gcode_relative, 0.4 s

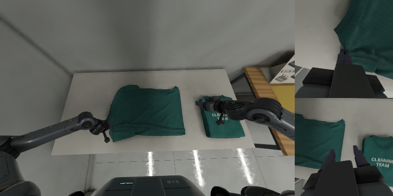R 410 -356 275, 49 13 -86, 27 -96 1, 59. L 290 288 70, 9 2 -100, 21 -98 0, 3. Base. Camera 216 -2 865, 36 -1 -93, -3 -100 0

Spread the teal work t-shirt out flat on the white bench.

T2 G91 G1 X3.4 Y-17.8 Z53.8 A0.5 B-0.7 C-1.2 S1.6
